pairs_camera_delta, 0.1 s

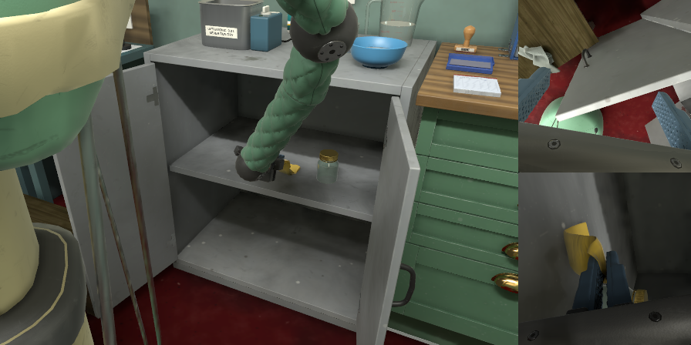R 66 -42 1352, 42 -11 90, 15 -97 -19, 6. L -515 -366 1107, 0 87 49, 94 -16 29, 110. Camera 1158, 0 -87 -49

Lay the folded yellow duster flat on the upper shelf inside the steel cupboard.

R: position x=-7 y=+30 z=+2 rotation rx=-4.0 ry=-0.9 rz=+1.7 grip=+1 | L: position x=+0 y=+0 z=+0
